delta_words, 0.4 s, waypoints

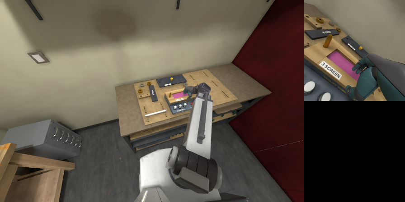R 319 716 605, 0 100 2, -30 -2 95, 46, tips 15 17 122, 21 78 123, 3 78 123, -12 78 120, -28 79 107. Base. Camera 1658, 0 80 60, 100 0 0

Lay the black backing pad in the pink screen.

R open 47t500473500i502524496m503526500r503456465l509455471 B500500500
